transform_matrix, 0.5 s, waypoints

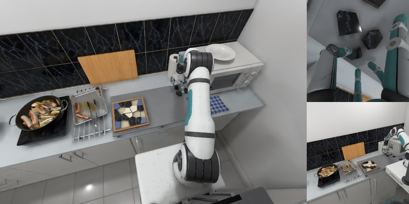R 693 -208 108, 0 0 -100, 20 98 0, 58, tips 0 -37 146, 110 -35 132, 22 30 146, -22 30 146, -112 -36 130. Base. Camera 15 167 898, 57 -14 -81, -24 -97 0
matrix: -0.979 0.204 -0.003 0.693 0.204 0.979 0.003 -0.208 0.004 0.003 -1.000 0.108; gripper: 0.058; thumb: 0.000 -0.037 0.146; index: 0.110 -0.035 0.132; middle: 0.022 0.030 0.146; ring: -0.022 0.030 0.146; little: -0.112 -0.036 0.130
base: 0.000 0.000 0.000

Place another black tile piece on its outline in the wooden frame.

matrix: -0.985 0.175 -0.002 0.695 0.175 0.985 0.006 -0.213 0.003 0.006 -1.000 0.102; gripper: 0.057; thumb: 0.000 -0.036 0.146; index: 0.113 -0.036 0.129; ring: -0.021 0.029 0.146; little: -0.113 -0.036 0.130
